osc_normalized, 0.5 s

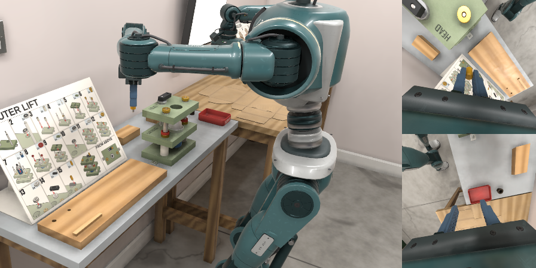R 302 -389 228, 0 0 -100, 99 -17 0, 50. L 489 32 206, 1 0 -100, -41 91 -1, 16. Base. Camera -30 1163 687, 23 -88 -43, -96 -28 7

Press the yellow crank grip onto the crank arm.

[-0.004, -0.007, 0.004, 0.000, 0.000, 0.000, 0.08, -0.153, -0.711, 0.169, -0.001, 0.000, 0.196, 0.99, 0.000, 0.000, 0.000]
